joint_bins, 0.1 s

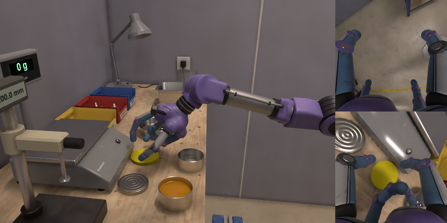R joints 38 28 64 46 -73 106, 826 -552 47, 66 -9 -74, -14 -99 0, 105, tips 0 -67 179, 45 0 179, 0 57 179, 26 0 113. L joints 11 119 130 -102 83 -65, 461 412 299, 31 11 -94, 17 -98 -6, 195, tips 0 110 179, 110 0 179, 0 -110 179, -110 0 179. Camera 830 228 474, -9 -93 -37, -99 10 -1

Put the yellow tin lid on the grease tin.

127 127 126 126 132 126 137 128 128 128 128 128 128 128 128 128 128 128 128 128 128 128 128 128 128 255 128 128 128 128 128 128 128 128 128 128 128 128
